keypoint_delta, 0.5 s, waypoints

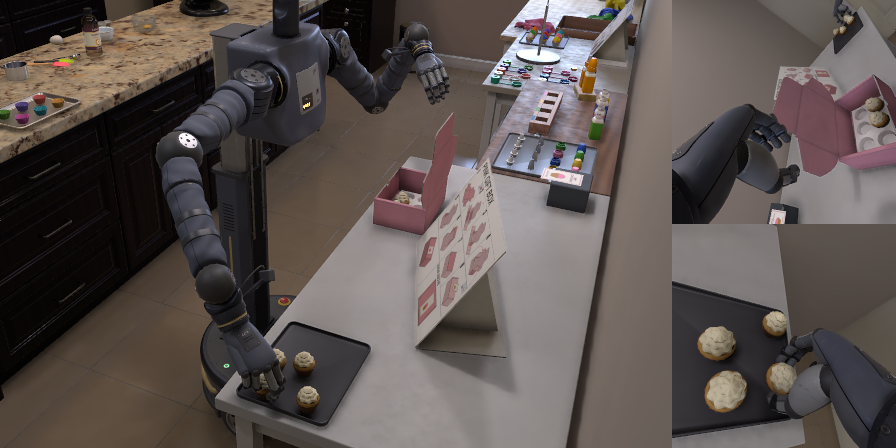R -112 933 948, 6 99 9, 64 3 -76, 40, tips 15 19 124, 24 74 126, 6 74 125, -10 40 63, -22 39 57. L 298 687 1846, 34 86 -39, 9 38 92, 32, tips 15 -23 124, 21 -70 125, 4 -71 125, -12 -71 121, -28 -73 109. Base. Camera 964, 1 52 86, 100 -3 0

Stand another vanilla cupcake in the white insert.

R501476501510501487488500513t501504500i500498500m500498500r500500500l501501499 L500500500501502505500498496t499500500i500500500m500500500r500500500l500500500 B500500500
